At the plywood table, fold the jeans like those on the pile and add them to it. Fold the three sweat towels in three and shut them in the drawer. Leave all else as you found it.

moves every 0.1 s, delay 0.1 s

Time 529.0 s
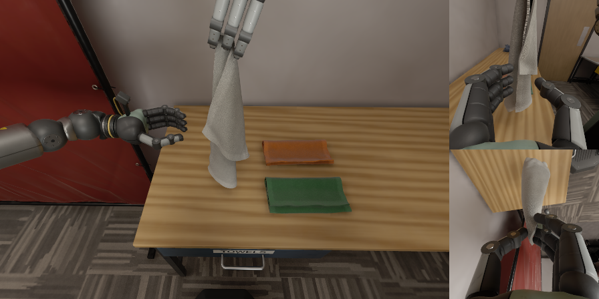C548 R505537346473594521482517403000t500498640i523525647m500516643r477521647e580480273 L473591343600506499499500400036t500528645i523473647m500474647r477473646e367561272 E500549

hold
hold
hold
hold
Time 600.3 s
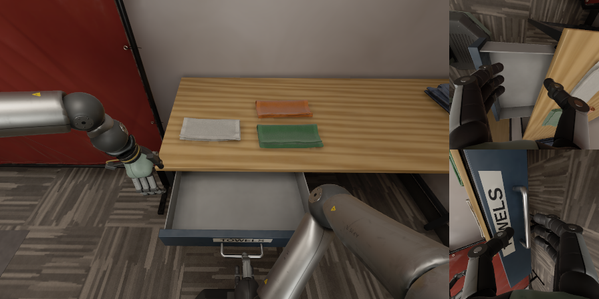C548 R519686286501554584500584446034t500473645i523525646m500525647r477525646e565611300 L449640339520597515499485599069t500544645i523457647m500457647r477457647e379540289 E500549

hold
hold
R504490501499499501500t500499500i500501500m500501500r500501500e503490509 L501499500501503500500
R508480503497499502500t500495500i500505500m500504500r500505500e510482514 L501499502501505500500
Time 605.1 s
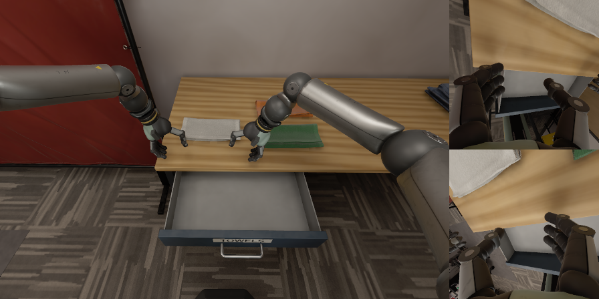C548 R520646375463592512589539477069t500455645i523543646m500543647r477543646e596578310 L455644375532595502594468514069t500544645i523457647m500457647r477457647e403542308 E500549

R494498510498485496500e466475515 L503501509502508500500
R496498508499488497500e468479514 L503500507502507500500
R497498505499491498500e473482510 L502500505501505500500
R498497504500494498500 L502499503501503500500
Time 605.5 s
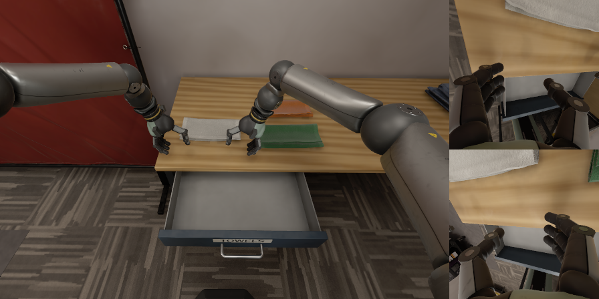C548 R517646379466594501594534496069t500455645i523543646m500543647r477543646e583568316 L456645379532595500595468501069t500544645i523457647m500457647r477457647e409543311 E500549

R499498501500497499500 L501499501501502500500e505507503
hold
hold
hold
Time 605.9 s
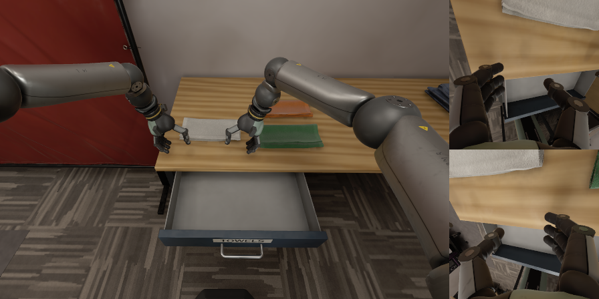C548 R517646380467594499594533500069t500455645i523543646m500543647r477543646e578564318 L457645380532595500595468499069t500544645i523457647m500457647r477457647e410544312 E500549

hold
hold
hold
R501499498 L500499498
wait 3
B502499500
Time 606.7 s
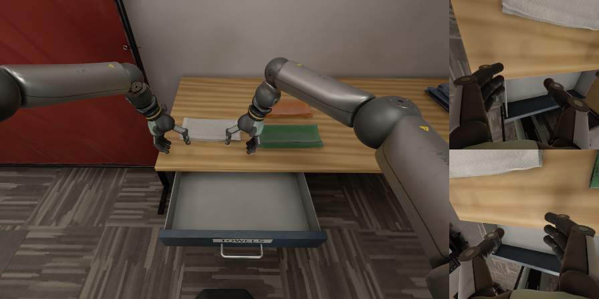C548 R517646380467594500594533500069t500455645i523543646m500543647r477543646e578565318 L456645380532595500595468499069t500544645i523457647m500457647r477457647e410544312 E500549

B509497500
B518493500
B526490500
B534487500
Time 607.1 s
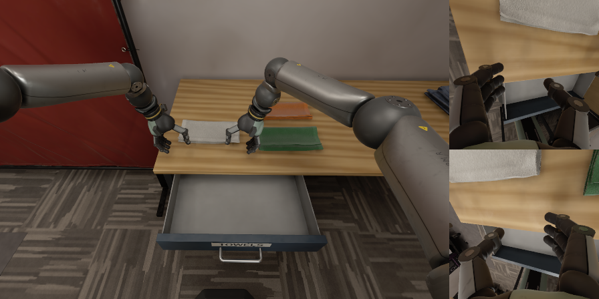C548 R517645381467595500595533500069t500455645i523543646m500543647r477543646e578565318 L457645381532595501595468499069t500544645i523457647m500457647r477457647e410545312 E500549

B540485500
B543483500
B545483500
B545483500
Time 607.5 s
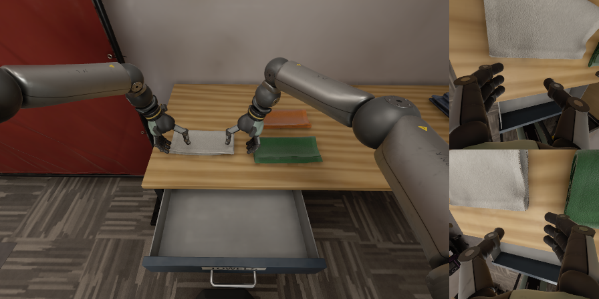C548 R517646380467594499594533499069t500455645i523543646m500543647r477543646e577565315 L456645380532595500595468499069t500544645i523457647m500457647r477457647e409545309 E500549

B543484499
B539485499
B533488500
B525490500
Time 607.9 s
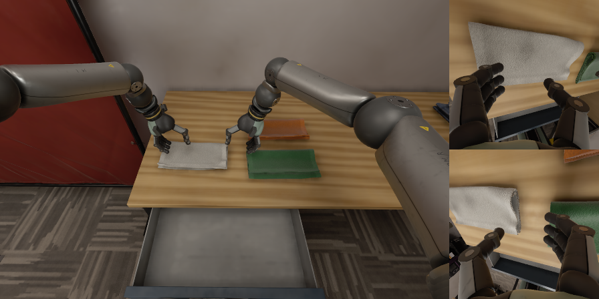C549 R517646380467594499594533499069t500455645i523543646m500543647r477543646e577564315 L456645379532595500595468499069t500544645i523457647m500457647r477457647e409544309 E500549

B516493500
B507497500
hold
R499498497
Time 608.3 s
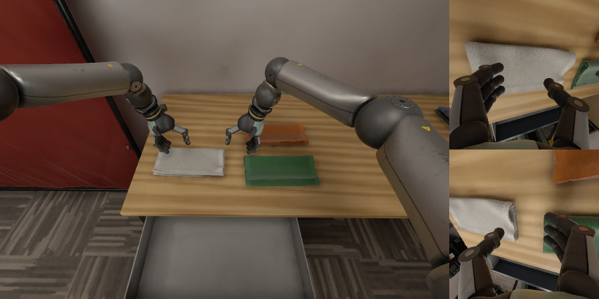C549 R516645379467594499594533500069t500455645i523543646m500543647r477543646e578564317 L456645379532595500595468499069t500544645i523457647m500457647r477457647e409544311 E500549

hold
hold
hold
hold
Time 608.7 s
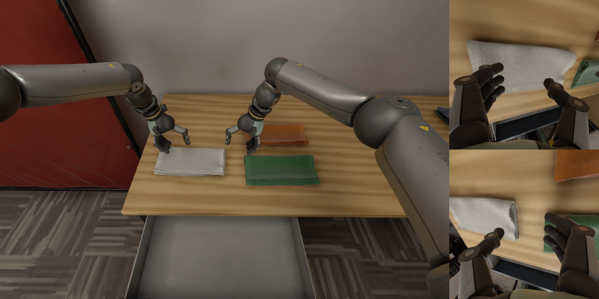C548 R517645380467594500594533500069t500455645i523543646m500543647r477543646e578564318 L456645380532595500595468499069t500544645i523457647m500457647r477457647e410544312 E500549

hold
hold
hold
R496500497 L496500498
